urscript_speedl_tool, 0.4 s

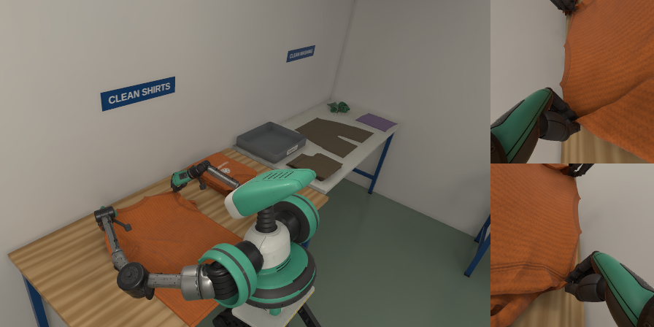R -231 1096 1501, -20 90 39, -93 -5 -36, 0, tips 15 43 125, 21 55 127, 5 43 123, -12 47 122, -28 49 110. L -492 1096 1176, -43 90 10, -15 4 -99, 0, tips 14 -38 125, 20 -52 126, 4 -50 127, -12 -47 122, -27 -49 110. Base. Camera 1964, 6 51 86, 99 -11 0

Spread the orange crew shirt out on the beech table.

speedl(in_tool([0.010, 0.001, 0.061, 0.00, 0.00, 0.00]), a=5) # right
rq_move(255) # right
set_thumb([0.000, 0.000, 0.000]) # right
set_index([0.000, 0.000, 0.000]) # right
set_middle([0.000, 0.000, 0.000]) # right
set_ring([0.000, 0.000, 0.000]) # right
set_little([0.000, 0.000, 0.000]) # right
speedl(in_tool([0.011, -0.002, 0.059, 0.00, 0.00, 0.00]), a=5) # left
rq_move(255) # left
set_thumb([0.000, 0.000, 0.000]) # left
set_index([0.000, 0.000, 0.000]) # left
set_middle([0.000, 0.000, 0.000]) # left
set_ring([0.000, 0.000, 0.000]) # left
set_little([0.000, 0.000, 0.000]) # left
set_base([0.000, 0.000, 0.000])
